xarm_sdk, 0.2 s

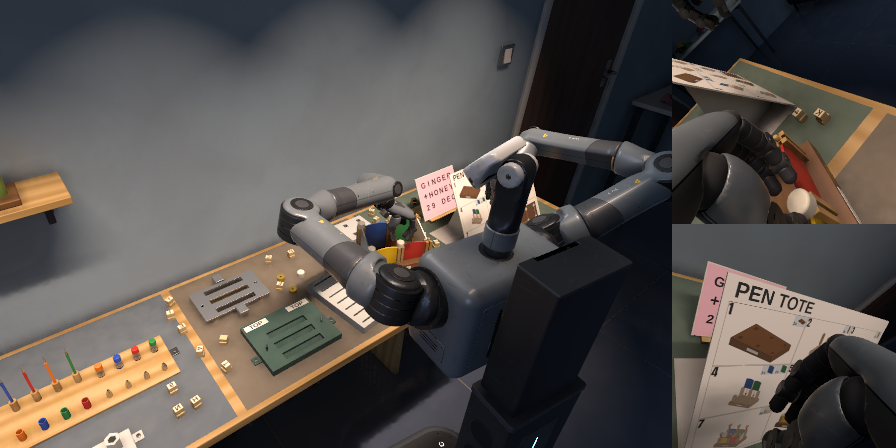R 419 -400 242, -1 0 -100, 82 -57 -1, 15, tips 17 31 124, 25 63 125, 6 62 125, -13 41 66. L 499 -120 134, 0 0 -100, 16 99 0, 26, tips 17 -25 124, 25 -67 125, 6 -67 125, -13 -41 62. Base. Camera -445 654 1012, 71 -41 -57, -48 -88 2
right.set_servo_cartesian([418.7, -399.9, 242.4, -179.6, 0.6, 55.0])
right.set_gripper_position(133)
right.move_thumb(17.1, 31.2, 123.9)
right.move_index(24.9, 62.9, 125.0)
right.move_middle(5.6, 62.4, 124.6)
right.move_ring(-13.2, 40.7, 66.3)
left.set_servo_cartesian([499.2, -120.0, 133.7, -179.8, -0.2, 171.0])
left.set_gripper_position(228)
left.move_thumb(16.8, -25.1, 123.5)
left.move_index(25.4, -67.4, 124.5)
left.move_middle(5.6, -67.3, 125.0)
left.move_ring(-13.2, -40.6, 62.1)
base.move(0.0, 0.0, 0.0)

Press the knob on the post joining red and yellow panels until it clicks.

right.set_servo_cartesian([418.6, -399.8, 242.4, -179.6, 0.6, 55.0])
right.set_gripper_position(134)
right.move_thumb(17.0, 31.3, 123.9)
right.move_index(25.2, 63.2, 124.7)
right.move_middle(5.6, 62.6, 124.7)
right.move_ring(-13.4, 40.8, 65.8)
left.set_servo_cartesian([499.6, -119.1, 137.2, -179.8, -0.2, 171.0])
left.move_thumb(16.8, -25.5, 123.5)
left.move_index(25.0, -67.5, 124.5)
left.move_middle(5.6, -67.5, 125.0)
left.move_ring(-13.3, -40.5, 65.9)
base.move(-0.2, 0.0, 0.0)
